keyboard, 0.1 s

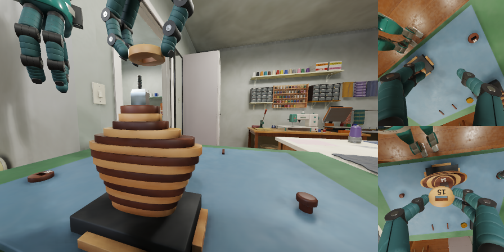R -58 -93 186, -1 100 0, -94 -1 33, 44, tips 0 -31 145, 12 30 146, -12 30 146. L -233 -62 228, 0 100 -1, -57 1 82, 62, tips 0 40 145, 12 -39 146, -12 -39 147. Base. Head 0 5. Camera 1032, 0 9 100, 100 0 0

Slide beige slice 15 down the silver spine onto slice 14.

R> a1 f2 x15
